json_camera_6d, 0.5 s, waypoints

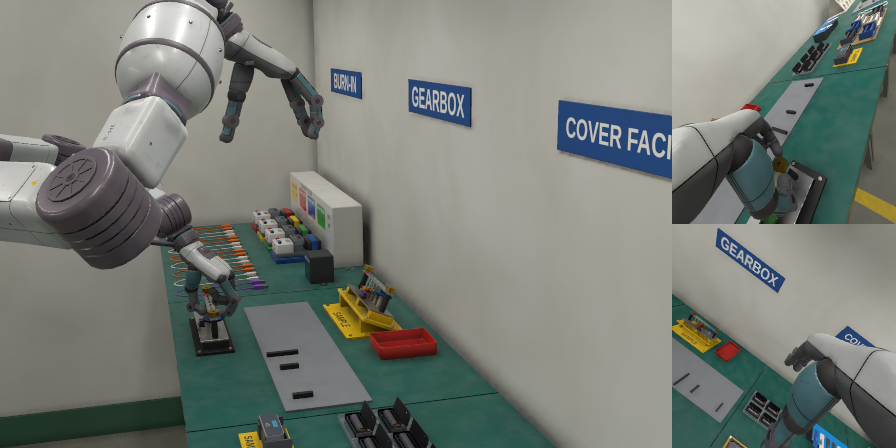R -112 -157 1408, 2 97 22, 94 -10 32, 119, tips 21 -14 152, 30 130 154, 6 130 155. L -275 208 1892, 4 98 20, -92 -4 39, 18, tips 24 -32 133, 25 -85 135, 9 -55 93. Base. Camera 691, -2 -98 -22
{"right": {"position": [-0.112, -0.157, 1.408], "rotation": [-0.335, -0.201, 0.921, 0.942, -0.096, 0.322], "gripper": 0.119, "thumb": [0.021, -0.014, 0.152], "index": [0.030, 0.130, 0.154], "middle": [0.006, 0.130, 0.155]}, "left": {"position": [-0.275, 0.208, 1.892], "rotation": [-0.388, 0.202, -0.899, -0.921, -0.043, 0.388], "gripper": 0.018, "thumb": [0.024, -0.032, 0.133], "index": [0.025, -0.085, 0.135], "middle": [0.009, -0.055, 0.093]}, "base": [0.000, 0.000, 0.000]}

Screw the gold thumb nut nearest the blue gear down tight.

{"right": {"position": [-0.112, -0.157, 1.408], "rotation": [-0.335, -0.200, 0.921, 0.942, -0.097, 0.322], "gripper": 0.119, "thumb": [0.021, -0.014, 0.152], "index": [0.030, 0.130, 0.154], "middle": [0.006, 0.130, 0.155]}, "left": {"position": [-0.275, 0.207, 1.891], "rotation": [-0.216, 0.219, -0.952, -0.975, -0.005, 0.221], "gripper": 0.018, "thumb": [0.024, -0.032, 0.133], "index": [0.025, -0.085, 0.135], "middle": [0.009, -0.055, 0.093]}, "base": [0.000, 0.000, 0.000]}
